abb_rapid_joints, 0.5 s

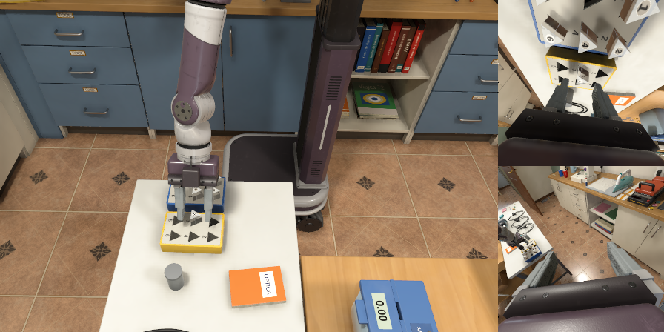R joints -25 -8 66 90 -51 -37 -152, 439 104 390, 47 74 -49, 84 -54 -1, 94. L joints 67 63 41 52 86 -9 -68, 233 686 69, 2 44 -90, -100 4 0, 45. Torso joints 859. Camera 132 1166 755, -1 -67 -75, -100 -1 2
T_ROB_R: MoveAbsJ [-24.8,-7.8,66.4,90.4,-51.2,-37.4,-151.7], vmax, fine, tool0;
T_ROB_R: g_MoveTo 94.0;
T_ROB_L: MoveAbsJ [67.0,62.8,41.0,51.8,86.2,-9.0,-67.6], vmax, fine, tool0;
T_ROB_L: g_MoveTo 45.3;
Set_torso [859.3];

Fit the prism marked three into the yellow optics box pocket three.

T_ROB_R: MoveAbsJ [-24.9,-7.7,66.3,90.3,-51.1,-37.3,-151.6], vmax, fine, tool0;
T_ROB_L: MoveAbsJ [65.5,41.5,50.0,65.0,83.8,-9.7,-63.7], vmax, fine, tool0;
